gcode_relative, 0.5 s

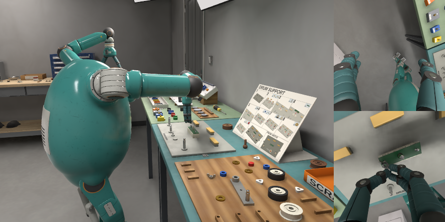R 488 -28 75, 0 -9 -100, -61 -79 7, 0, tips 0 -4 145, 12 7 146, -12 4 145. L 260 542 326, -1 2 -100, 65 -76 -2, 126, tips 0 75 145, 12 -74 147, -12 -74 147. Base. Camera -294 -1164 469, 48 84 -24, 86 -50 -2

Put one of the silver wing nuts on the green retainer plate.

T1 G91 G1 X0.1 Y-0.2 Z-2.3 A0.0 B0.0 C0.0 S0.2
